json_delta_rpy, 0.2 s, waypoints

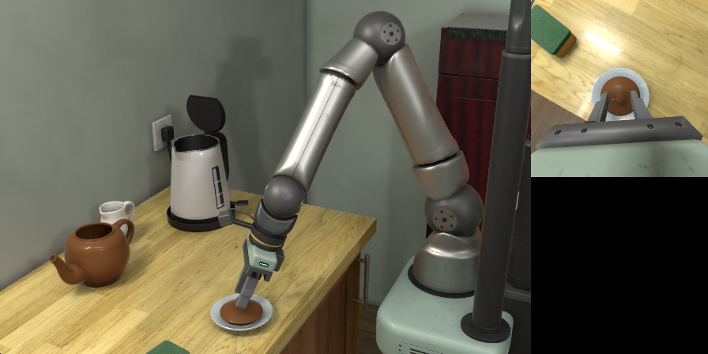R 371 304 58, 33 21 -92, 54 -84 0, 39. Base. Camera -196 1229 771, 44 -81 -39, -88 -47 -3

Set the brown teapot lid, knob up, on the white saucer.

{"arm": {"position": {"x": -7.8, "y": -5.5, "z": 30.0}}, "base": {"forward": 0.0, "left": 0.2, "turn_left": 0.0}}
